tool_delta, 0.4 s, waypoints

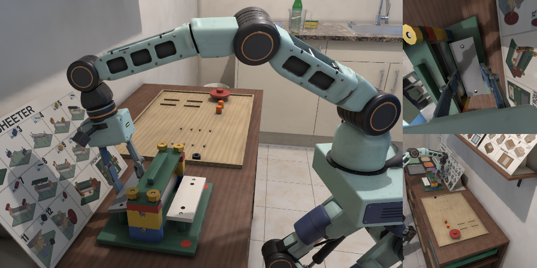R -174 471 699, 24 97 -4, -95 24 19, 57. Base. Camera 548, 0 44 90, 100 1 0

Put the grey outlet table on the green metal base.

R500502500500500500514 B500500500
